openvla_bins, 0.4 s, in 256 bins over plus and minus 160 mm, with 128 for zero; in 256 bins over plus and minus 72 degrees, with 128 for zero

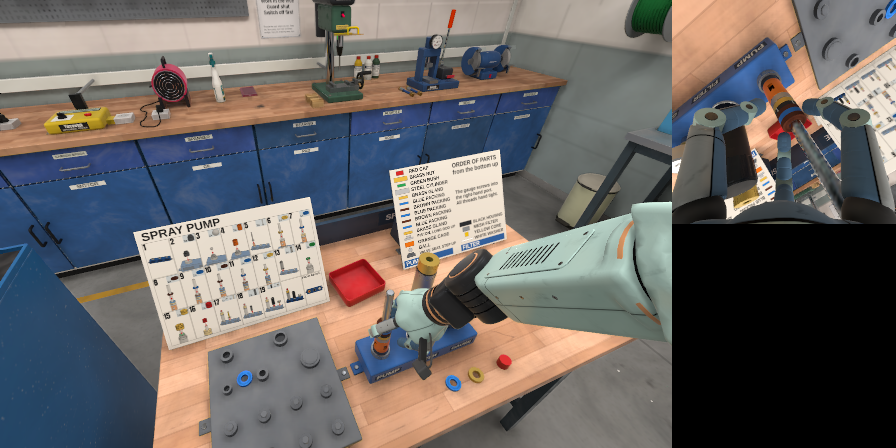R 110 209 597, -35 51 79, -68 -72 16, 48, tips 0 -32 146, 28 16 146, -28 16 147. Base. Camera 669, 0 -78 -62

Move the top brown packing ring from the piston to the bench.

128 129 127 128 128 128 57 128 133 128 125 126 128 133 125 128 128 128 128
